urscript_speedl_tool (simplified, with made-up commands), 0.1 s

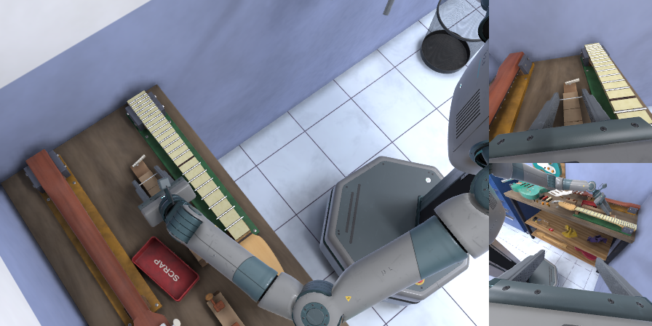R 293 1039 838, -30 67 -68, -87 9 48, 128. L -251 1270 451, -48 60 64, 80 0 61, 57. Base. Camera 1318, 0 93 36, 100 0 0

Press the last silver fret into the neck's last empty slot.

right: speedl(in_tool([0.000, 0.000, 0.000, 0.00, 0.00, 0.00]), a=5)
right: rq_move(0)
left: speedl(in_tool([0.085, 0.091, -0.090, 0.00, 0.00, 0.00]), a=5)
left: rq_move(161)
set_base([0.000, 0.000, 0.00])
